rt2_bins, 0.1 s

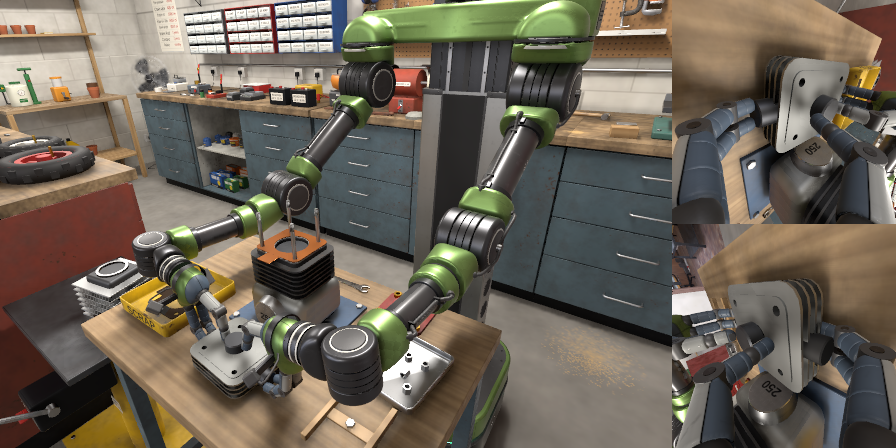R 720 -133 43, 3 69 -72, -2 -72 -69, 45, tips 0 -19 142, 12 43 146, -12 43 146. L 725 -22 49, -2 -66 -75, -2 -75 66, 60, tips 0 38 145, 12 -39 147, -12 -39 146. Base. Camera 1027 395 549, -70 -56 -44, -61 79 -4

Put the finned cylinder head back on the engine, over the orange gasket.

0 128 126 128 128 128 128 195 128 123 129 128 135 128 128 135 128 128 130 127 128 128 127 174 128 128 128 128 129 128 128 129 128 128 128 128
